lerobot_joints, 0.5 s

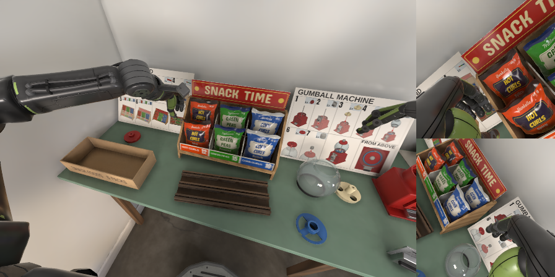R joints 111 85 -77 120 -77 81 -169, 377 -323 337, 0 1 -100, 89 46 0, 96, tips 15 -12 123, 21 106 124, 4 106 125, -13 107 122, -28 104 102. L joints 106 52 -100 110 62 -62 59, 550 195 241, 14 -1 -99, -98 12 -14, 26, tips 15 -26 125, 21 -67 125, 4 -67 126, -12 -68 122, -27 -70 109. Torso joints 461. Base. Head 9 45. Camera 103 12 582, 70 11 -71, 16 -99 0
{"right_j1.pos": 110.9, "right_j2.pos": 85.4, "right_j3.pos": -77.0, "right_j4.pos": 119.7, "right_j5.pos": -77.1, "right_j6.pos": 81.3, "right_j7.pos": -168.5, "right_grip.pos": 100, "right_thumb_x.pos": 14.9, "right_thumb_y.pos": -12.0, "right_thumb_z.pos": 123.1, "right_index_x.pos": 21.1, "right_index_y.pos": 105.6, "right_index_z.pos": 124.2, "right_middle_x.pos": 4.0, "right_middle_y.pos": 106.3, "right_middle_z.pos": 125.3, "right_ring_x.pos": -12.5, "right_ring_y.pos": 106.7, "right_ring_z.pos": 121.6, "right_little_x.pos": -28.1, "right_little_y.pos": 104.4, "right_little_z.pos": 102.2, "left_j1.pos": 105.9, "left_j2.pos": 52.4, "left_j3.pos": -100.3, "left_j4.pos": 109.8, "left_j5.pos": 62.2, "left_j6.pos": -61.7, "left_j7.pos": 59.2, "left_grip.pos": 27, "left_thumb_x.pos": 15.1, "left_thumb_y.pos": -26.1, "left_thumb_z.pos": 124.7, "left_index_x.pos": 20.8, "left_index_y.pos": -67.5, "left_index_z.pos": 125.3, "left_middle_x.pos": 4.0, "left_middle_y.pos": -67.4, "left_middle_z.pos": 125.6, "left_ring_x.pos": -12.5, "left_ring_y.pos": -68.1, "left_ring_z.pos": 121.6, "left_little_x.pos": -27.4, "left_little_y.pos": -69.7, "left_little_z.pos": 109.1, "t1.pos": 460.7, "forward.pos": 0.0, "left.pos": 0.0, "turn_left.pos": 0.0, "pan.pos": 9.0, "tilt.pos": 45.1}

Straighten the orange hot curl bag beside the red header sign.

{"right_j1.pos": 110.8, "right_j2.pos": 85.3, "right_j3.pos": -77.0, "right_j4.pos": 119.7, "right_j5.pos": -77.1, "right_j6.pos": 81.2, "right_j7.pos": -168.6, "right_grip.pos": 100, "right_thumb_x.pos": 14.9, "right_thumb_y.pos": -12.0, "right_thumb_z.pos": 123.1, "right_index_x.pos": 21.1, "right_index_y.pos": 105.6, "right_index_z.pos": 124.3, "right_middle_x.pos": 3.9, "right_middle_y.pos": 106.3, "right_middle_z.pos": 125.3, "right_ring_x.pos": -12.6, "right_ring_y.pos": 106.7, "right_ring_z.pos": 121.6, "right_little_x.pos": -28.2, "right_little_y.pos": 104.3, "right_little_z.pos": 102.2, "left_j1.pos": 106.9, "left_j2.pos": 56.4, "left_j3.pos": -99.7, "left_j4.pos": 112.1, "left_j5.pos": 64.0, "left_j6.pos": -62.3, "left_j7.pos": 56.7, "left_grip.pos": 28, "left_thumb_x.pos": 14.9, "left_thumb_y.pos": -26.2, "left_thumb_z.pos": 124.7, "left_index_x.pos": 21.3, "left_index_y.pos": -68.0, "left_index_z.pos": 125.8, "left_middle_x.pos": 4.0, "left_middle_y.pos": -67.4, "left_middle_z.pos": 125.6, "left_ring_x.pos": -12.5, "left_ring_y.pos": -68.1, "left_ring_z.pos": 121.6, "left_little_x.pos": -27.5, "left_little_y.pos": -69.8, "left_little_z.pos": 109.1, "t1.pos": 460.7, "forward.pos": 0.0, "left.pos": 0.1, "turn_left.pos": 0.0, "pan.pos": 9.0, "tilt.pos": 45.1}
